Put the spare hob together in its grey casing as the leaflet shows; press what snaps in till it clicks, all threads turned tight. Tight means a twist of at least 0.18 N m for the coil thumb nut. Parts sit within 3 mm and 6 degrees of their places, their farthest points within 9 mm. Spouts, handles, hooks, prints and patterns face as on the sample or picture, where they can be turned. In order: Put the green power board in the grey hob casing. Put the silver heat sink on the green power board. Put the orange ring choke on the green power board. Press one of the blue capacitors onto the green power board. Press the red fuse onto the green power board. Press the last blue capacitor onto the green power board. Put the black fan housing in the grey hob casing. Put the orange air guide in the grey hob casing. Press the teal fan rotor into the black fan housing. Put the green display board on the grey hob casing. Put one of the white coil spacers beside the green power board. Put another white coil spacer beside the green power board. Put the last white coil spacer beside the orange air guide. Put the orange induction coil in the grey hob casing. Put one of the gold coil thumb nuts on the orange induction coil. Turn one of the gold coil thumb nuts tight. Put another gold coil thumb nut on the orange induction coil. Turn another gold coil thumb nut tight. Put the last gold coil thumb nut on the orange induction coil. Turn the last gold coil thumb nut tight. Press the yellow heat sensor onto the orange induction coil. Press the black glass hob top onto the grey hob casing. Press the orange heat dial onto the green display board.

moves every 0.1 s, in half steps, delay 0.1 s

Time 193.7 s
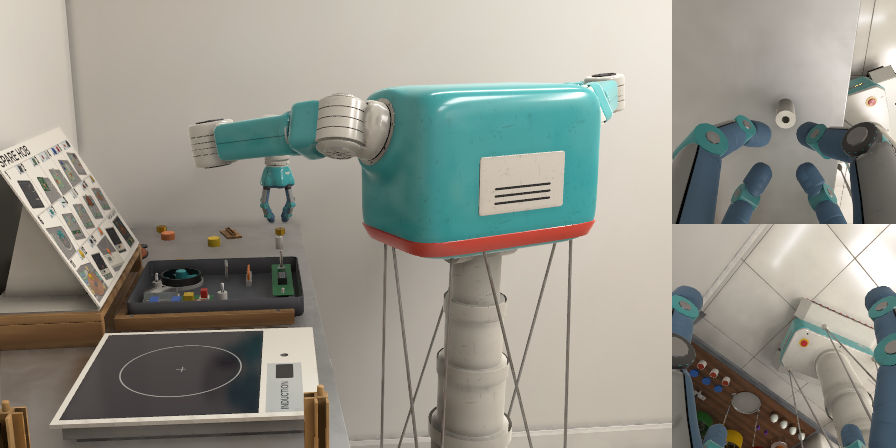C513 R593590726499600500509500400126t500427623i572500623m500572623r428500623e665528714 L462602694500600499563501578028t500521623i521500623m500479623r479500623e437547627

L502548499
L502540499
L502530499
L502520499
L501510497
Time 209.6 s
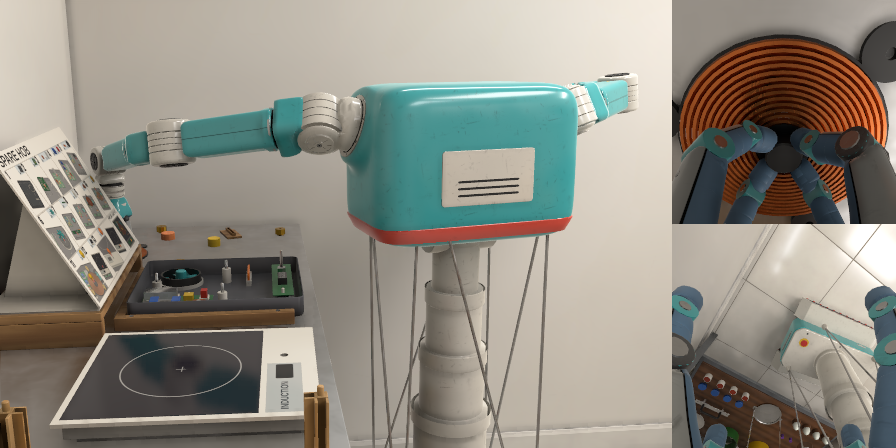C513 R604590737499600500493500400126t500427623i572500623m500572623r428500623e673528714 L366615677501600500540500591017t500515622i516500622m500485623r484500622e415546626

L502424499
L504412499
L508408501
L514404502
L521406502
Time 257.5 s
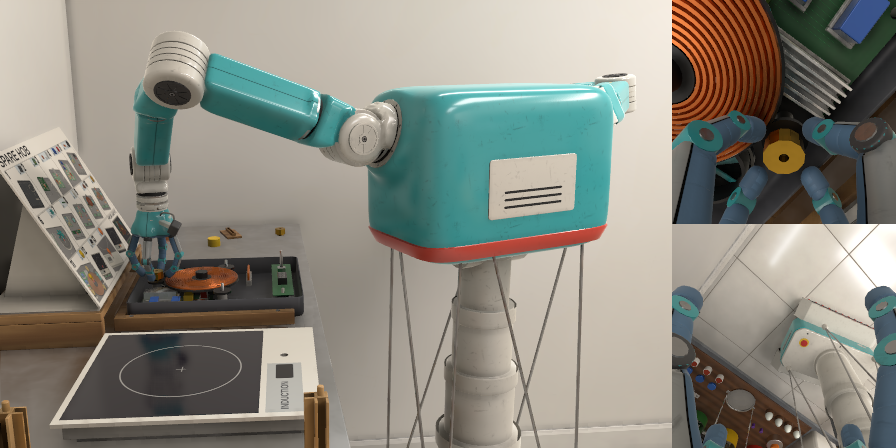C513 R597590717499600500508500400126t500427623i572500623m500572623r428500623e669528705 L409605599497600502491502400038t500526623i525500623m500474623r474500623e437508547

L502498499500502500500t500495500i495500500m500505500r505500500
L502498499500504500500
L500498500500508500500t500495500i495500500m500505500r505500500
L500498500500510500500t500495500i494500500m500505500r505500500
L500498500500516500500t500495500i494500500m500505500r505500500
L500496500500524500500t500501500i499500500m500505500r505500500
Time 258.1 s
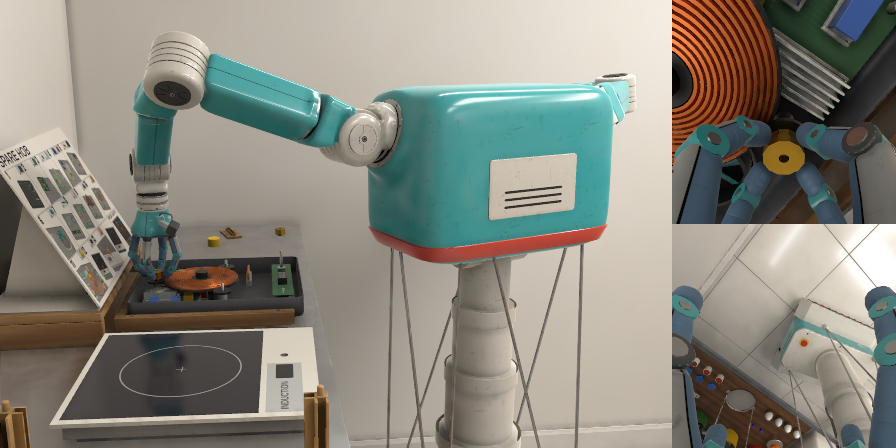C513 R597590717499600500508500400126t500427623i572500623m500572623r428500623e669528705 L409605599497600502486501401027t500520623i520500624m500480623r479500623e437508547

L500498500500540500500t500501500i500500499m500506500r505500500
L499498498500558500500t500495498i493500497m500505498r504500498
L501498497502582499500t500487495i482500492m500514492r514500493
L501498497502602499500t500482491i474500486m500522486r522500487
L499496498503610501500t500486493i479500489m500519489r518500490
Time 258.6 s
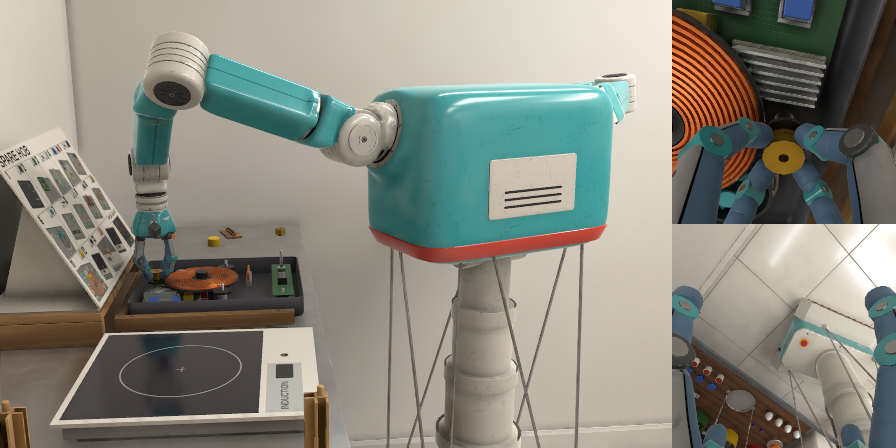C513 R597590717499600500508500400126t500427623i572500623m500572623r428500623e669528705 L410605599499600503443501418021t500518623i519500623m500483623r483500623e437508547

L499496498503612501500t500487494i480500490
L499496498501612502500
L497496499500612500500t500486493i477500488m500521488r520500489
L497496499502612499500t500484492i475499486m500523486r522499487
L497496499503612501500t500482490i473499484m500525484r524499485
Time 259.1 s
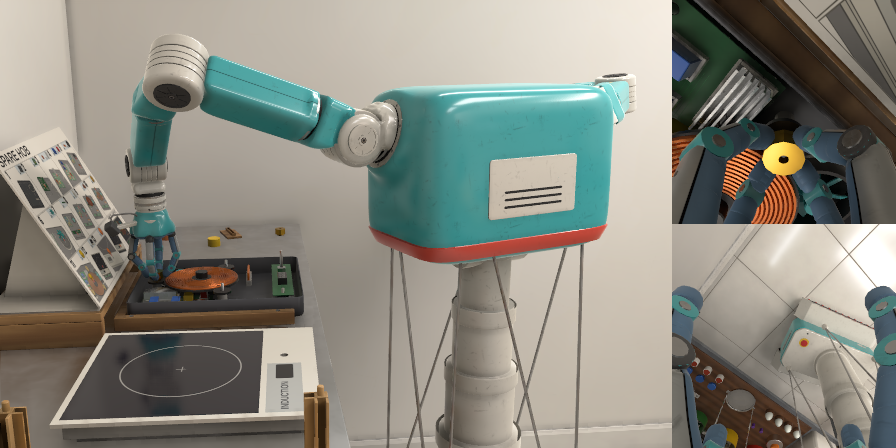C513 R597590717499600500508500400126t500427623i572500623m500572623r428500623e669528705 L410605599502600502400502505020t500518623i518500623m500484623r484500623e437509546

L498496501503612501500i473499484r524499485
L498496501503612501500i473499484r524499484
L498496501503612501500i473499484r524499485
L498496501503614501500
L498496501500614500500i474499484m499525484r524499485
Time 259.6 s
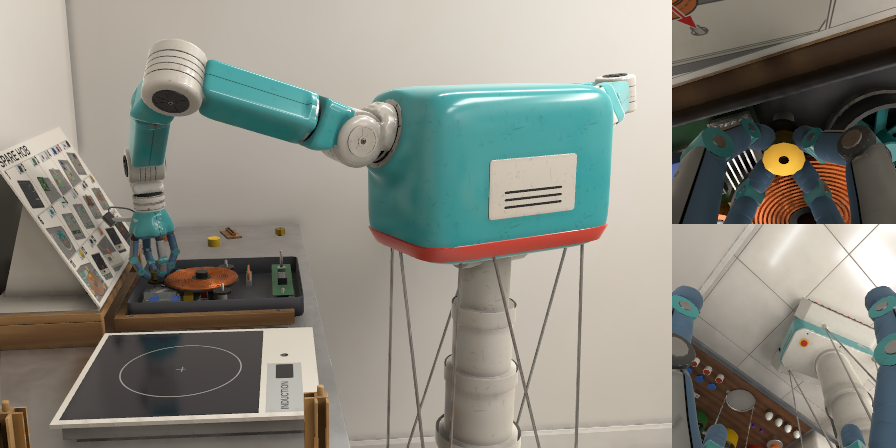C513 R597590717499600500508500400126t500427623i572500623m500572623r428500623e669528705 L410605598503600500452501588020t500517623i517500623m500484623r484500623e436511546

L499496503500612500500i474499484m499525484r524499485
L499496503502612499500i474498484m499525484r524498485
L499496503502612499500i474498484m499525484r524498485
L499496503503612501500i474498484m499525484r524498485
L499496503503612501500i474498484m499525484r524498484
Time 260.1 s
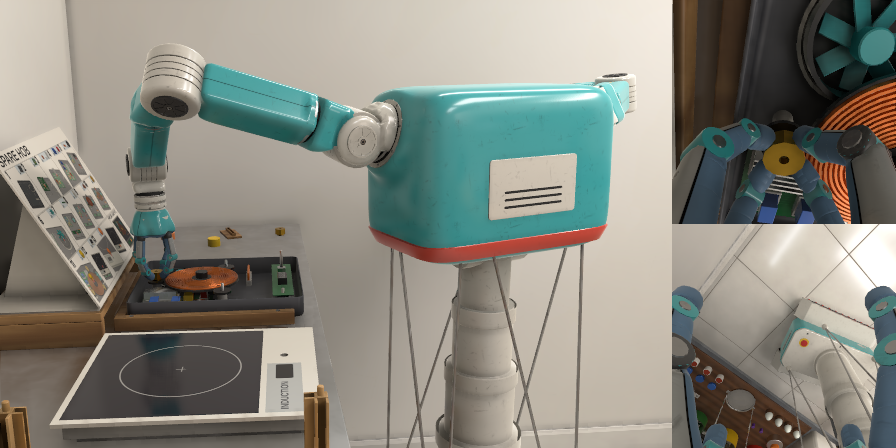C513 R597590717499600500508500400126t500427623i572500623m500572623r428500623e669528705 L410606598502600497552502586020t500517623i517500623m500484623r484500623e436512546

L499496503502612499500i474498484m499525484r524498484
L499496503502610499500i474498484m499525484r524498484
L499496503502612499500i474498484m499525485r524498485
L501494502502606499500i474498484m499525485r524498485
L501494502502566499500i474498484m498524485r524498485
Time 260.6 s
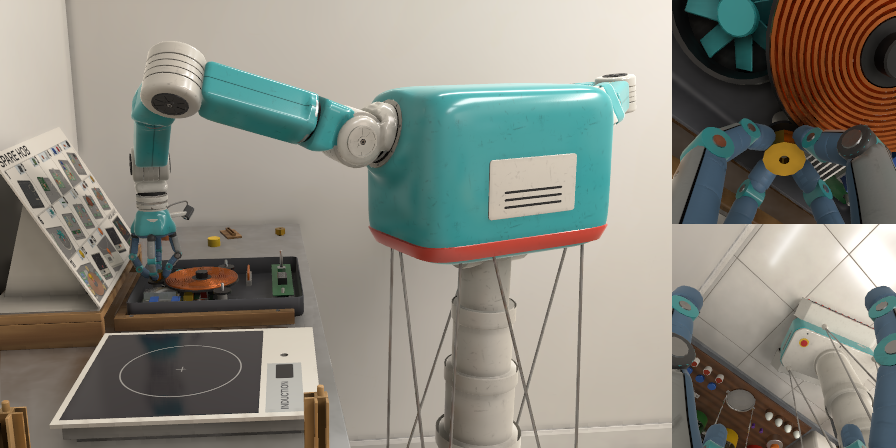C513 R597590717499600500508500400126t500427623i572500623m500572623r428500623e669528705 L409606598499600497600501500020t500517623i517500623m500484623r484500623e436511546

Lt500485492i477497487m498521488r521497488
Lt500486493i479497489m498519490r518497490
Lt500485492i477497487m498521488r521497488
L501496502500504500500t500482490i473497484m498525485r524497485
L501496502501520502500i473497484m498524485r524497485
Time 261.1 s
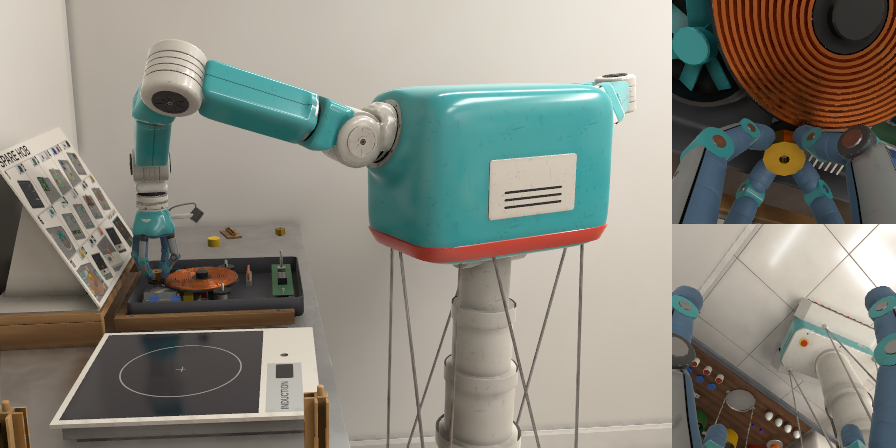C513 R597590717499600500508500400126t500427623i572500623m500572623r428500623e669528705 L409606598498600498596501471020t500518623i517500623m500484623r484500623e436511546

L501496502501538502500i473497484m498524485r524497485
L501496502500554500500i474497484m498524485r524497485
L501494502500566500500i474497484m498524485r524497485
L501494502502570499500i474497484m498524485r524497485
L501496502502568499500i474497484m498524485r524497485
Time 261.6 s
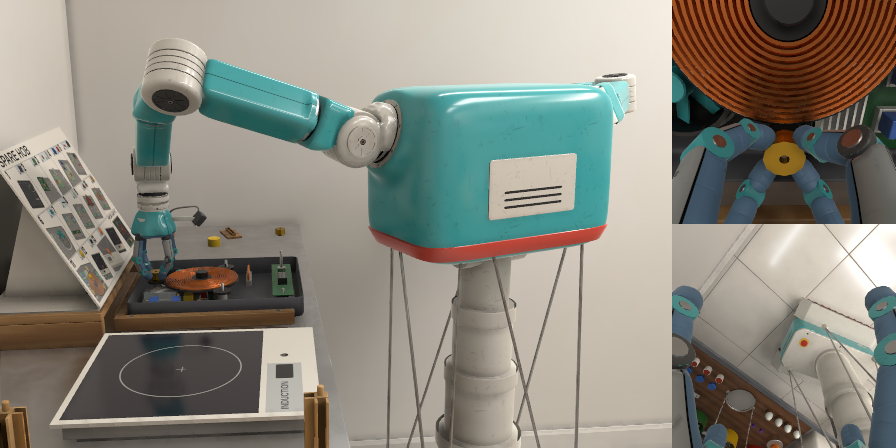C513 R597590717499600500508500400126t500427623i572500623m500572623r428500623e669528705 L409606598497600499574501433020t500518623i517500623m500484623r484500623e436510546

L501496502500544500500i474497484m498524485r524497485
Li474497484m498524485r524497485
Li474497484m498524485r524497485
Li474497484m497524485r524497485
Lt500486493i479498489m498519490r519498490
L500494500501498502500t500495498i493499497m499507497r507499497
L500494500501496502500t500501500i501500500m500499500r499500500
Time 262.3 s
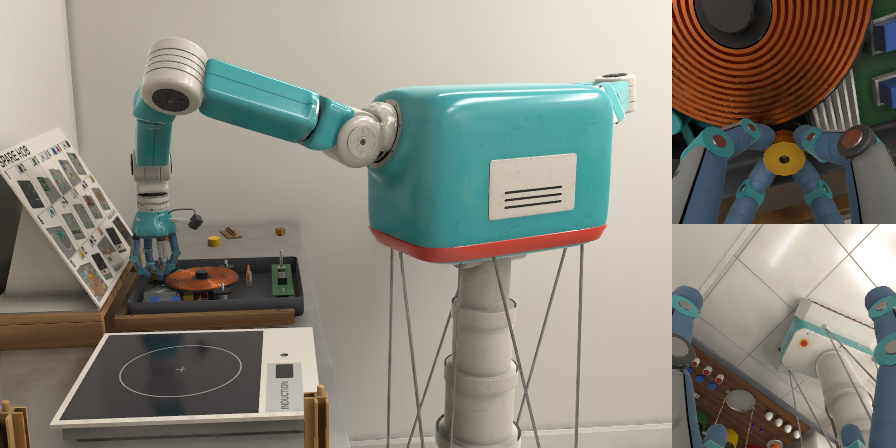C513 R597590717499600500508500400126t500427623i572500623m500572623r428500623e669528705 L409606599497600499555501416020t500518623i517500623m500484623r484500623e436510546

L502496499500492500500t500502500i502500500m500498500r498500500
L503496501500486500500t500503500i502500500m500497500r497500500
L500498500500468500500t500503499i503500499m500496499r497500499
L502498499500450500500t500506500i506500500m500493500r493500500
L501498497500426500500t500504500i505500500r494500500
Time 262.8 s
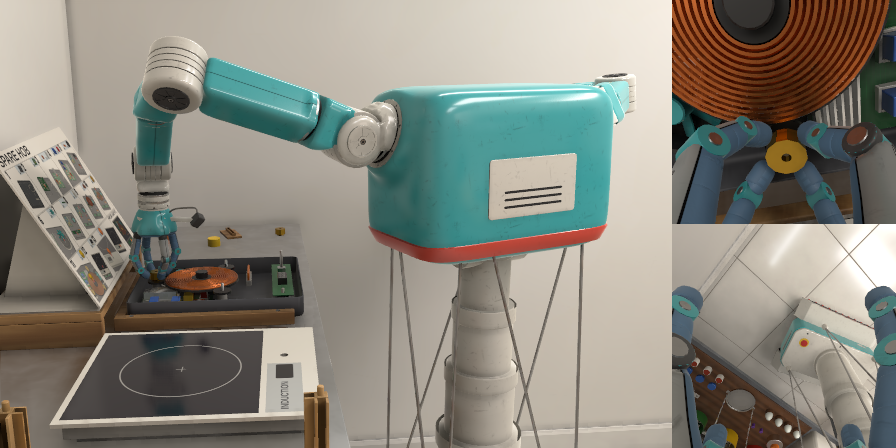C513 R597590717499600500508500400126t500427623i572500623m500572623r428500623e669528705 L409605599497600499566502425028t500522623i521500623m500481623r480500623e436510546

L501498497500408500500
L500498500500398500500
L500498500498396501500m500499500
L499498498497396499500
L500498500500396500500
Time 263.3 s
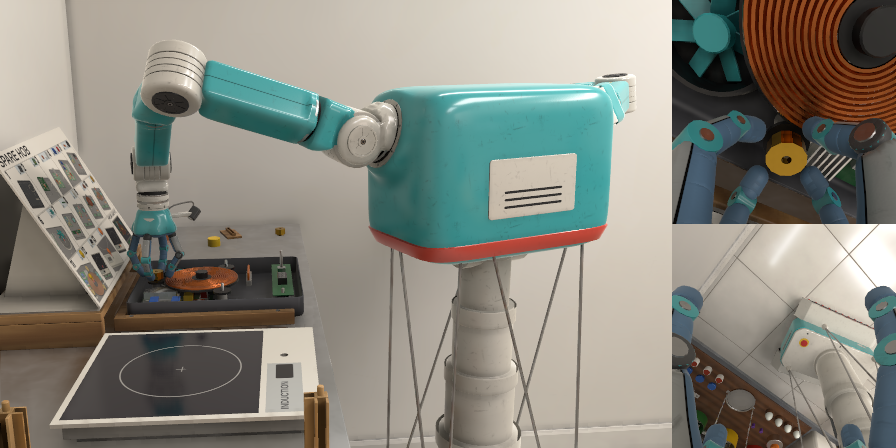C513 R597590717499600500508500400126t500427623i572500623m500572623r428500623e669528705 L409605599498600497600502497037t500526623i525500623m500475623r474500623e436511546

L502498499500396500500
L501498497500404500500
L499498498500438500500
hold
hold
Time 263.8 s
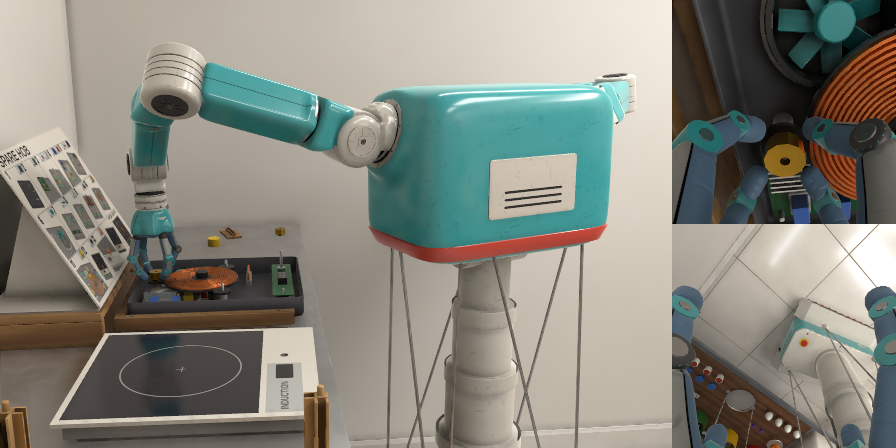C513 R597590717499600500508500400126t500427623i572500623m500572623r428500623e669528705 L409605599501600497569501572038t500526623i525500623m500475623r474500623e436512546

L502496499
Lt500495500i495500500m500504500r504500500
L502498499500502500500t500494500m500505500r505500500
L500498500500504500500t500494500i494500500m500505500r505500500
L500498500500506500500t500494500i494500500m500505500r505500500
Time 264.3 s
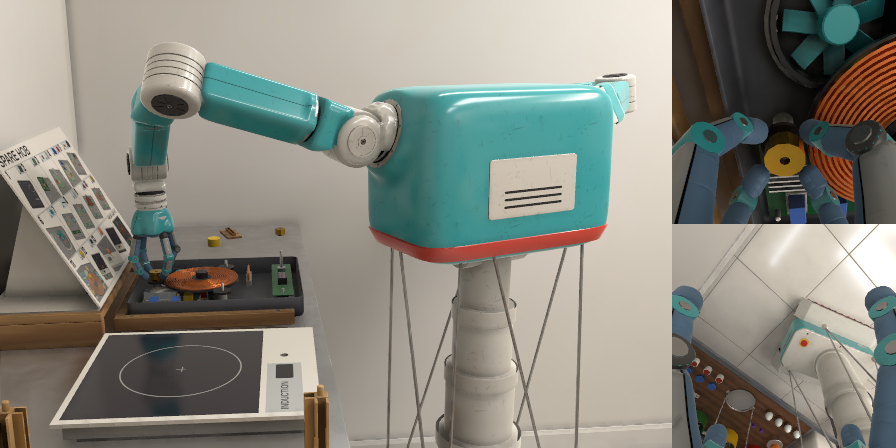C513 R597590717499600500508500400126t500427623i572500623m500572623r428500623e669528705 L410605599501600497569501572031t500522623i523500623m500477623r477500623e436512546

L499498498500510500500t500494500i494500500m500505500r505500500
L501498497500516500500t500496500i494500500m500505500r501500500
L499498498500524500500t500500499i494500499m500501499
L499498498500540500500t500492496i490500495m500510495r511500495
L501498497500558500500t500486493i483500490m500517491r519500491
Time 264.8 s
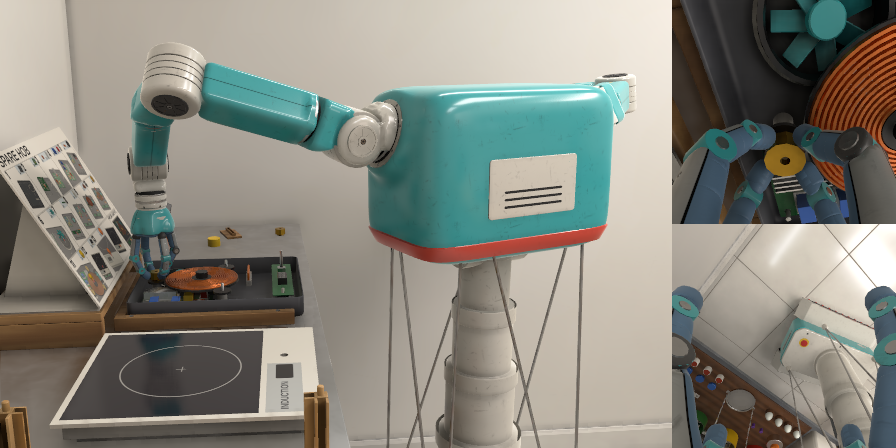C513 R597590717499600500508500400126t500427623i572500623m500572623r428500623e669528705 L409605599501600497578501563023t500518624i517500624m500481624r479500624e436512546

L501498497500578500500t500484493i482500490m500518491r521500490
L501496497500592500500t500483491i480500488m500520489r522500488
L501496497502600499500t500482490i478500486m500522487r524500486
L501496497503594501500t500481489i476500485m500524486r526500485
L498496496501560502500
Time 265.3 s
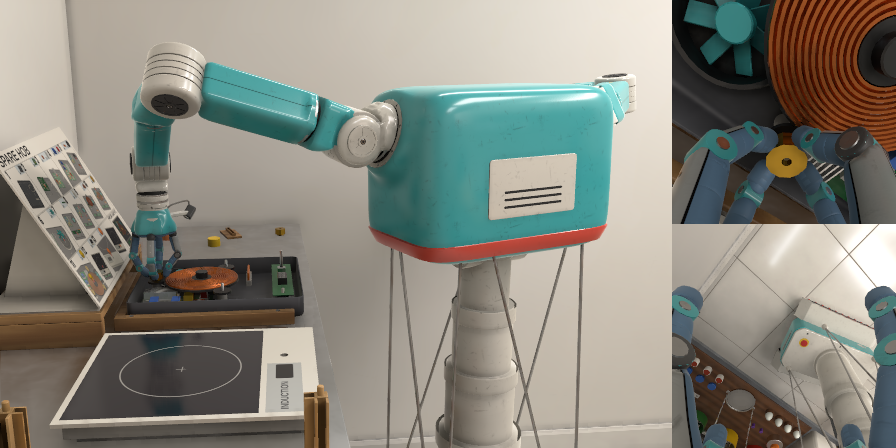C513 R597590717499600500508500400126t500427623i572500623m500572623r428500623e669528705 L410605599499600497600501497020t500517623i515500623m500483622r481500623e436512546

L496496497498524501500
hold
hold
Lt500486493i483500490m499519490r521500489
L496496496t500495498i494500497m500507497r508500497
Lt500501500i501500500m500499500r499500500
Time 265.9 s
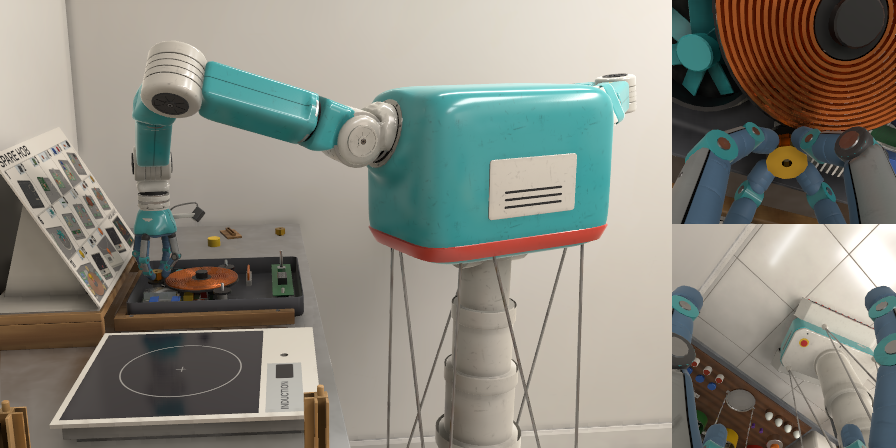C513 R597590717499600500508500400126t500427623i572500623m500572623r428500623e669528705 L410605599498600497596501470020t500516623i514500623m500483623r480500623e436511546

Lt500502500i502500500m500498500r498500500
L498496496t500502499i502500500m500497500r497500500
Lt500502499i503500499m500496500r496500500
Lt500506499i508500499m500495500r496500500
Li508500500r498500500
